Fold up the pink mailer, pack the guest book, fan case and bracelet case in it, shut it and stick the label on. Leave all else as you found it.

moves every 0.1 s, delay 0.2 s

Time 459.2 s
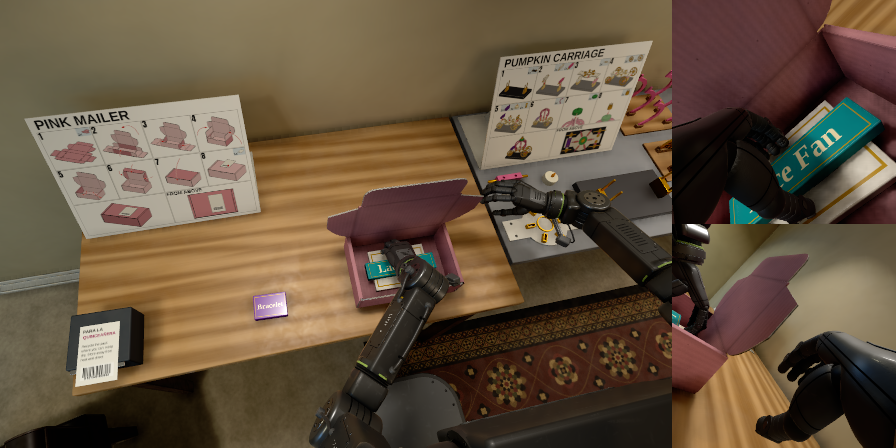C564 R608702362437576519428435523048t513509605i518570605m503570605r489570602l477571592e669656286 L554722331500600500517500401057t512496605i518426605m503426605r489427602l477426592e521677245

hold
L502480496503499500500e484501492
L502460492508499501500t500501500m500499500r500499500l500497499e481501487
L501449489513500502500
L498453487516500502500t500503500i500497500m500497500r500496500l499495498
L489465487512500502500t500508500i500492500m500492500r500491500l499492497
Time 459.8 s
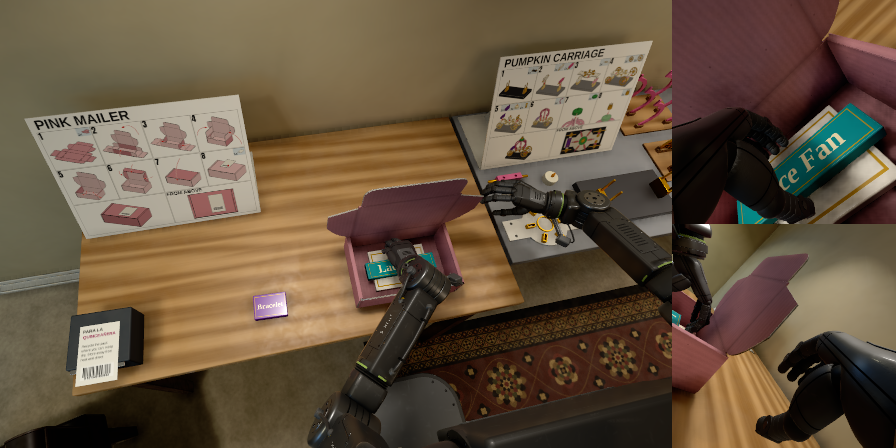C564 R608702362437576519428435523048t513509605i518570605m503570605r489570602l477571592e669656286 L554719331500600502517502401057t512495605i518426605m503426605r489426602l477426592e520678244

L477477488506500501500t500509500i500492500m500491500r500491500l499492496
L460487488500500501500i500494500
L446494488497501500500i500497500l500496498
L436497487495501500500e435484478
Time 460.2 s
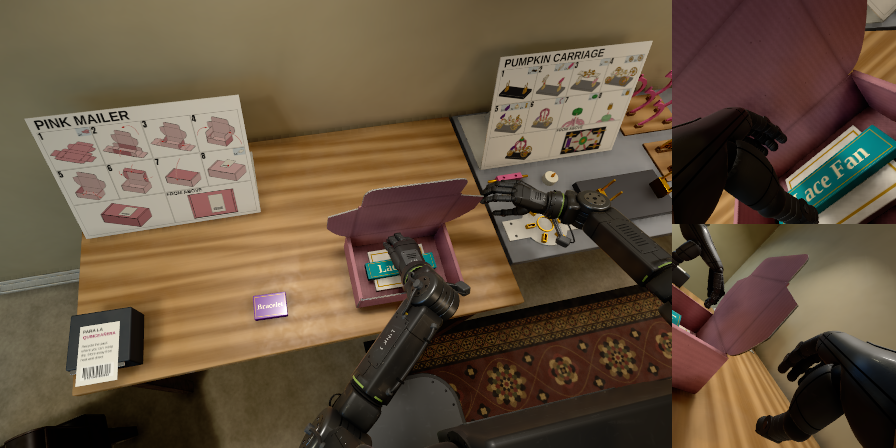C564 R608702362437576519428435523048t513509605i518570605m503570605r489570602l477571592e669656286 L553705327498599516517516403068t512501605i518420605m503420605r489420602l477421590e515678238

L431497486494501499500
L429497486494501500500
L429497485494500500500
L429499485494500500500
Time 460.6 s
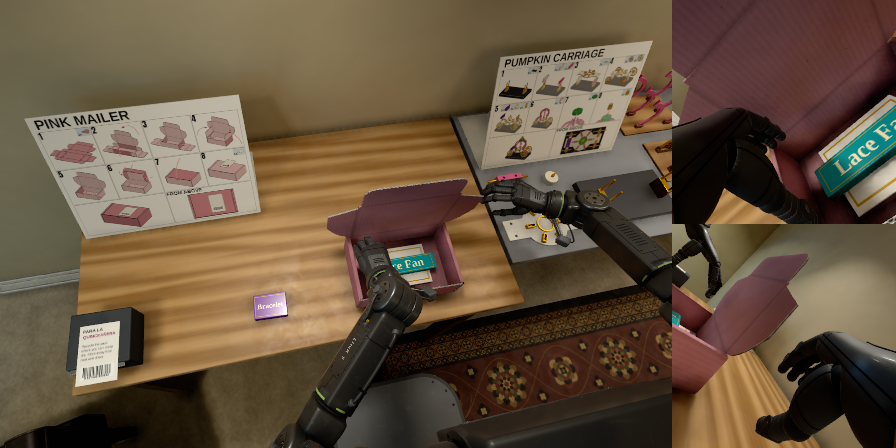C564 R608702362437576519428435523048t513509605i518570605m503570605r489570602l477571592e669656286 L533702323498599513516513402077t512506605i518416605m503416605r489416602l477417588e500675232

L430501483494500500500
L430504482494501499500
L432509480494501500500
L436519480495500500500
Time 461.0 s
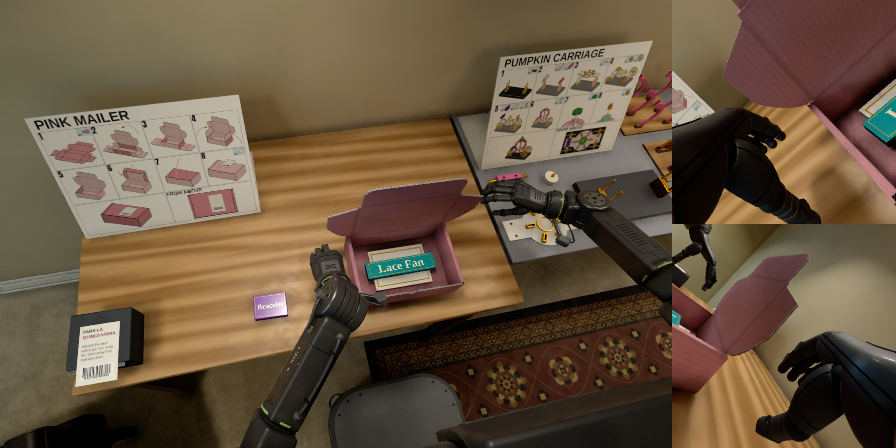C564 R608702362437576519428435523048t513509605i518570605m503570605r489570602l477571592e669656286 L510702317499600506516506401077t512506605i518416605m503416605r489416602l477417588e483667225

L442529481
L452534484
L461534486
L476525490
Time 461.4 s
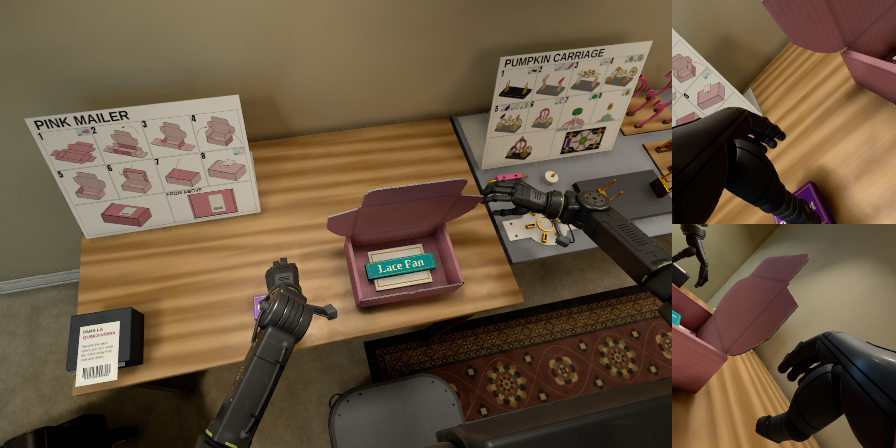C564 R608702362437576519428435523048t513509605i518570605m503570605r489570602l477571592e669656286 L489706310500600501515501401077t512506605i518416605m503416605r489416602l477417588e471655217

hold
L497506497
hold
hold
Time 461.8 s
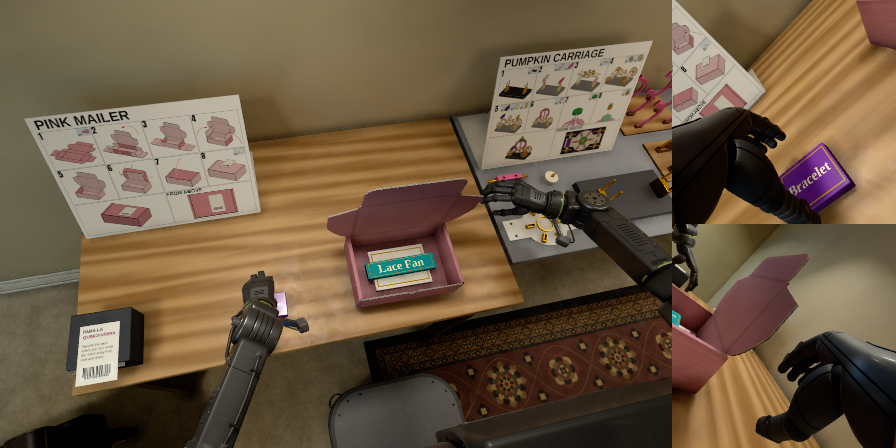C564 R608702362437576519428435523048t513509605i518570605m503570605r489570602l477571592e669656286 L479715306500600500515500401077t512506605i518416605m503416605r489416602l477417588e469652213

hold
hold
hold
L504501499
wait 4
